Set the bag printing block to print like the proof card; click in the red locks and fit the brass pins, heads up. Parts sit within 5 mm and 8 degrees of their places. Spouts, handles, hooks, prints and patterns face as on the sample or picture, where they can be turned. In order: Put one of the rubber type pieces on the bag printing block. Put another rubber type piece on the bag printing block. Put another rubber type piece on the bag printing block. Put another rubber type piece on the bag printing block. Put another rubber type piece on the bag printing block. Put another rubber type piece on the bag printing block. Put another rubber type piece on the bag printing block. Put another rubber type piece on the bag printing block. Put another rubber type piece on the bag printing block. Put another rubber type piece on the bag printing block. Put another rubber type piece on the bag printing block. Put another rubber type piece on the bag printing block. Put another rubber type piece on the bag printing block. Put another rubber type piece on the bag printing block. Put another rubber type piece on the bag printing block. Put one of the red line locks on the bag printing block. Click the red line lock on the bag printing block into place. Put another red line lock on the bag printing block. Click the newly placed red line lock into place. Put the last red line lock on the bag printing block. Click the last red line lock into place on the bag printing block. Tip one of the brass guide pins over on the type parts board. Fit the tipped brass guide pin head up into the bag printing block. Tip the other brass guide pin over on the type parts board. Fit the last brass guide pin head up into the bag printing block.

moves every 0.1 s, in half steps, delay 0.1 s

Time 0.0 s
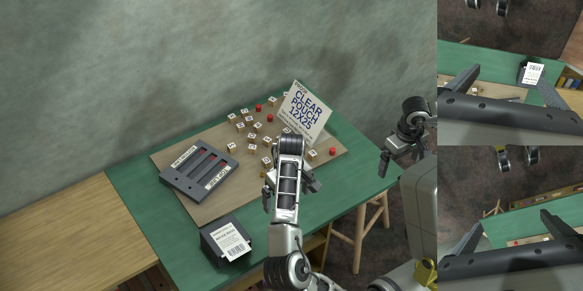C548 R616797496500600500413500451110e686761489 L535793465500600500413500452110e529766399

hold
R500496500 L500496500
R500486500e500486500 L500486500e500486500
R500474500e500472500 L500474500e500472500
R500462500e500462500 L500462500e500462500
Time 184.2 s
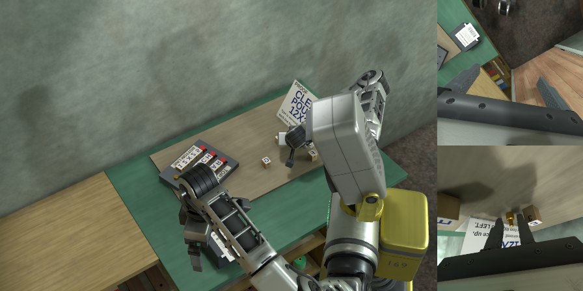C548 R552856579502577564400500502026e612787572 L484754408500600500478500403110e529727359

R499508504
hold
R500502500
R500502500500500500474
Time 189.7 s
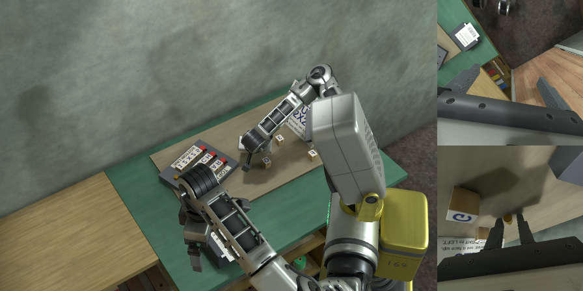C548 R521857573509577563401500515026e570782573 L484754408500600500478500403110e529727359

hold
hold
R503504499
R506506496500502500474
hold
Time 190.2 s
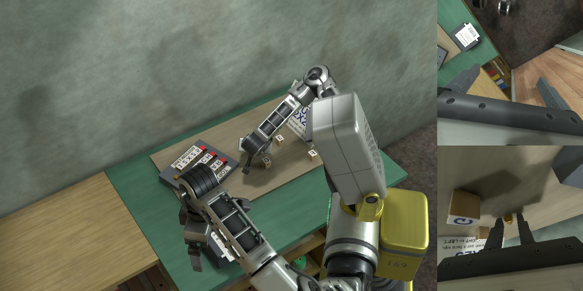C548 R522858573510577564401500516015e569782573 L484754408500600500478500403110e529727359

hold
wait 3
R496488499
R490472494497502503500
R472452474485504511500
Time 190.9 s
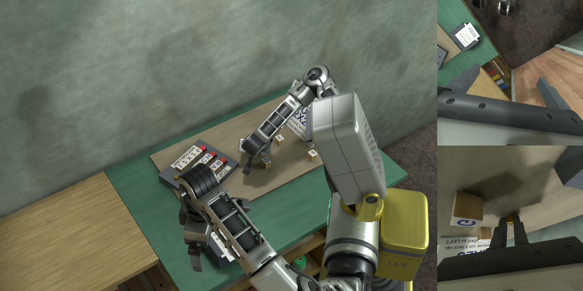C548 R522857572510577564401500516013e569782573 L484754408500600500478500403110e529727359

R457442446472504521500
R448456415454508535500
R446480391439514545500
R445494377430516546500e528502507
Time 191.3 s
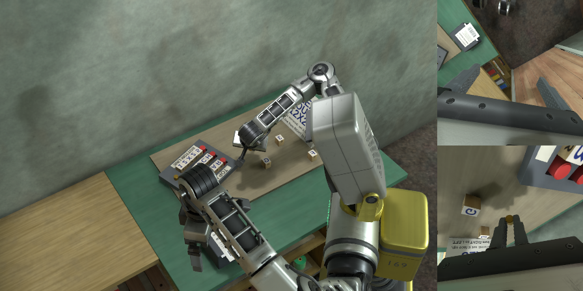C548 R512847559496591541404485523013e574779574 L484754408500600500478500403110e529727359

R444500375425516543500e521504502
R437500376421518537500
R428498383418518532500
R415494400416516527500
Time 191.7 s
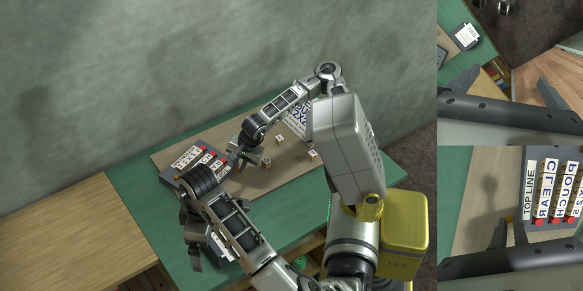C548 R499846532470595491414477546013e576781575 L484754408500600500478500403110e529727359

R401492424418512523500
R388492467428510519500
R385494504443508514500
R400502529465506508500
